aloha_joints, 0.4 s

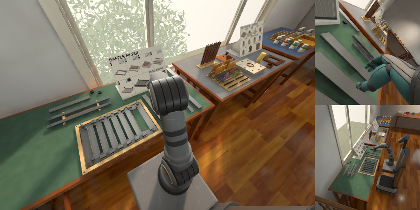R joints 0 19 -18 113 -42 48 104, 425 -205 77, 0 1 -100, -3 -100 -1, 43, tips 13 11 105, 18 67 106, 3 67 105. Torso joints 483. Base. Camera 6 119 651, 56 -33 -76, -51 -86 0
[-0.001, 0.327, -0.309, 1.966, -0.731, 0.833, 1.807, 0.54, 0.013, 0.011, 0.105, 0.018, 0.067, 0.106, 0.003, 0.067, 0.105, 0.483, 0.000, 0.000, 0.000]

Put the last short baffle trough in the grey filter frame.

[0.298, 0.487, -0.321, 1.765, -0.666, 0.676, 1.527, 0.53, 0.013, 0.011, 0.105, 0.018, 0.068, 0.106, 0.003, 0.067, 0.105, 0.483, 0.000, 0.000, 0.000]
